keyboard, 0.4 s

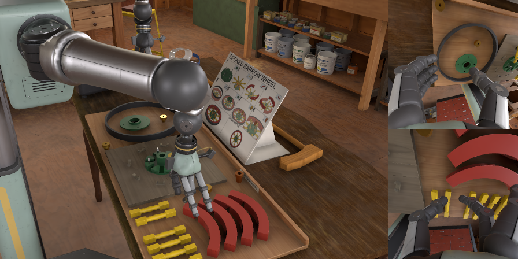R -39 738 924, -9 100 -5, 56 1 -83, 21, tips 0 -20 145, 23 102 129, 0 19 147, -23 103 129. L -205 628 1628, 3 97 -24, 44 -23 -87, 64, tips 0 42 145, 23 -39 147, 0 -39 147, -23 -39 147. Base. Camera 1587, 0 49 87, 100 0 0

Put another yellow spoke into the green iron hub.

R> d9 f1 s117 k2 e5 j2 L> s1
